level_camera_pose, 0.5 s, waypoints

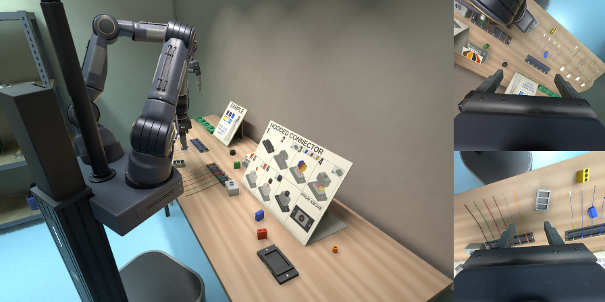R -225 533 1123, 0 100 0, -29 0 96, 62. L -190 300 1261, 0 100 0, -81 0 59, 110. Base. Camera 669, -2 46 89, 100 4 0
R444633531500600500471500596062 L453575565500600500419500559110 B500500500

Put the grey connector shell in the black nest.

R433653539501600500486500599061 L452575565500600500419500559110
